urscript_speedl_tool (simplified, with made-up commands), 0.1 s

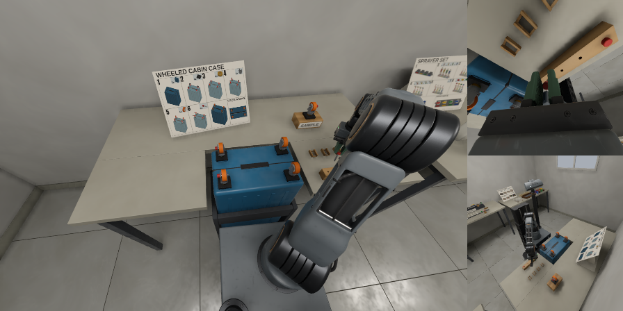R 422 503 423, -4 100 -7, 89 0 -46, 13. Base. Head -5 52. Camera 609, 0 79 62, 100 0 0

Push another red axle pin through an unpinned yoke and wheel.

speedl(in_tool([-0.004, -0.091, 0.001, 0.13, -0.73, 0.73]), a=5)
rq_move(255)
set_base([0.000, 0.000, 0.00])
set_head([0.00, 0.00])
